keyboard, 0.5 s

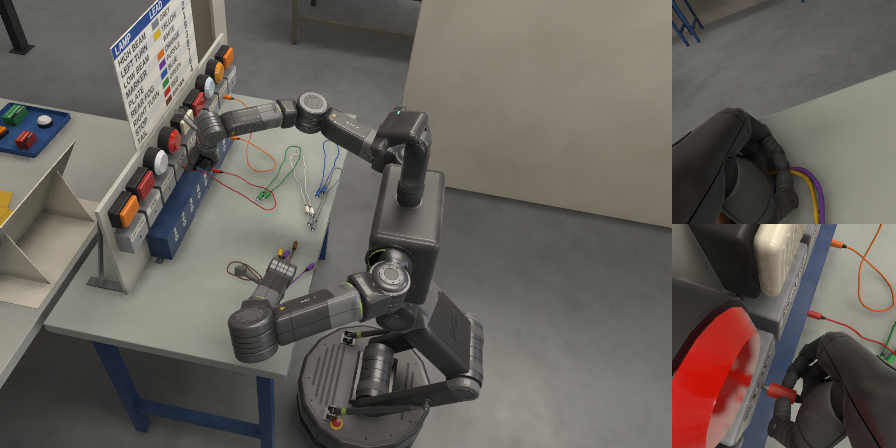R -364 1115 1223, -49 81 -31, 18 45 87, 2, tips 18 35 105, 19 57 107, 7 45 63, -11 43 56, -22 41 51. L -151 1303 764, -34 94 4, 11 0 99, 0, tips 18 -38 106, 19 -51 108, 7 -45 62, -10 -43 56, -22 -42 51. Base. Camera 1299, 6 73 68, 100 -8 0

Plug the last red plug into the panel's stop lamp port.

R> a8 r1 w1 e3 l2 x2 thumb 2 9 -6 index 2 -8 -6
